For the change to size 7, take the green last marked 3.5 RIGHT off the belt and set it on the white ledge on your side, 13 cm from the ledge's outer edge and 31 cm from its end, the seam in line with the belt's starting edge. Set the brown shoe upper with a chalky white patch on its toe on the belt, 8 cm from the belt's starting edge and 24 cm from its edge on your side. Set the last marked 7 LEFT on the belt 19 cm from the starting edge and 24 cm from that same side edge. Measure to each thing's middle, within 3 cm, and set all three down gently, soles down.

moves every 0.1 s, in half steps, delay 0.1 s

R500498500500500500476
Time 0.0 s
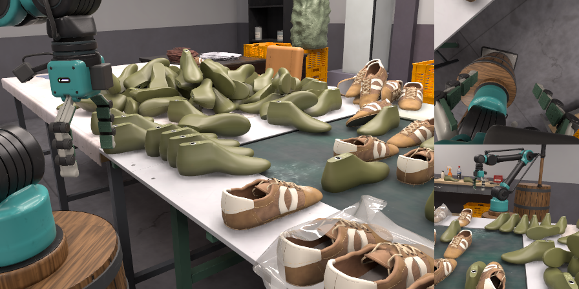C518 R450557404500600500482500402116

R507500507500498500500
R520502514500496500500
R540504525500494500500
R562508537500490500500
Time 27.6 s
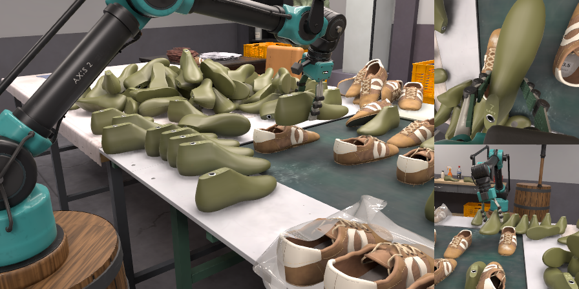C518 R564575547486595529543532415065

R498566468497482500500
R500574486
R498562496
R499542499
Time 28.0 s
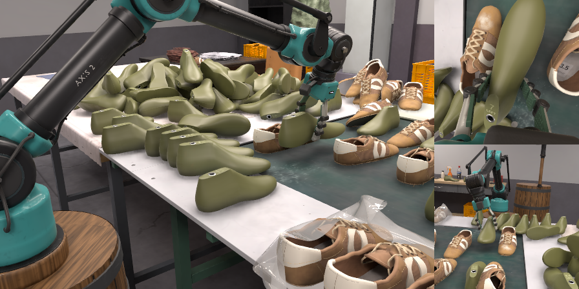C518 R564589540482595525555531422065

R499524499
R499512499
R499502499
R499496499
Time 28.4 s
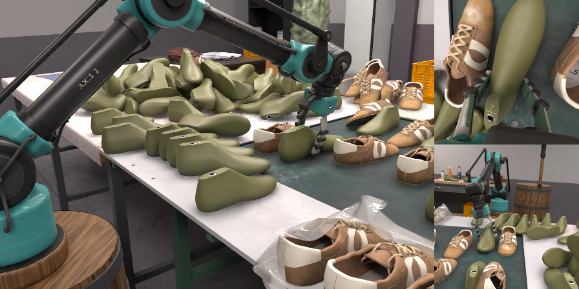C518 R564597540482595525554530422065

hold
hold
R499496499500500500518
hold
hold
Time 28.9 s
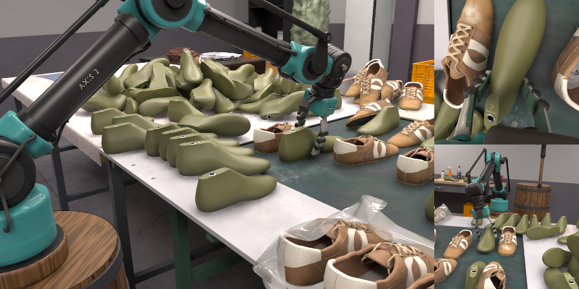C518 R564598540482595525554531422066

hold
hold
hold
R498490496
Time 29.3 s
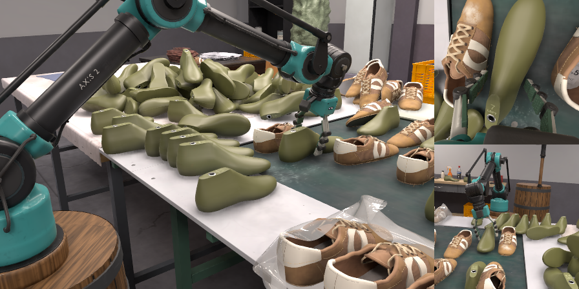C518 R564598540482595525554531422083

R501478493
R504460490
R507440487
R510422484
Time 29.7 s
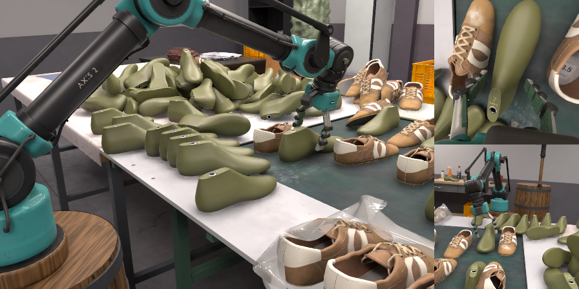C518 R565592538482595525554531422083

R508410483
R505410486
R505416489
R505432491
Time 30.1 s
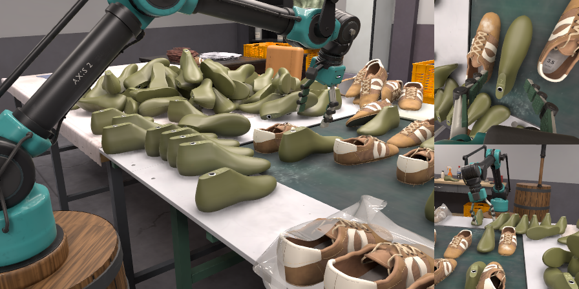C518 R567574535482595525554531422083

R501450493
R498470496
R499484499
R499494499
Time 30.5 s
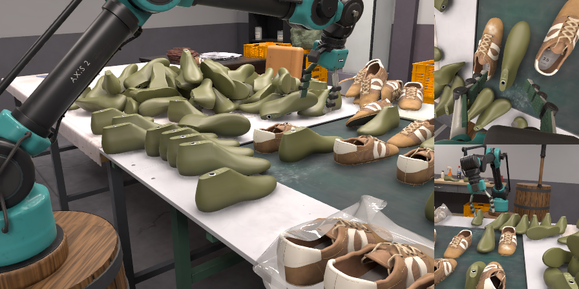C518 R567565534482595525554531422083

hold
hold
hold
hold
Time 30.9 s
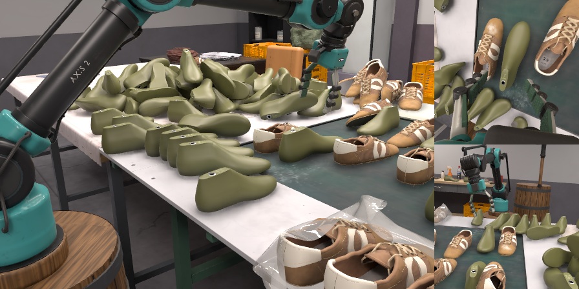C518 R567565534482595525554531422083

R499496499
hold
hold
hold
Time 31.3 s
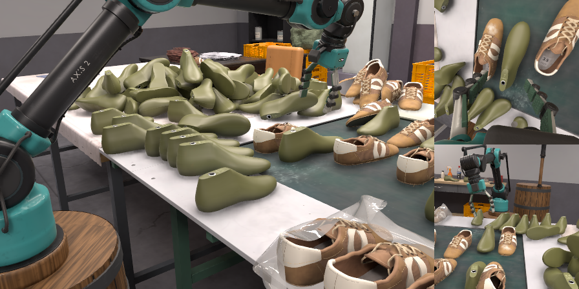C518 R568565534482595525554531422083

done
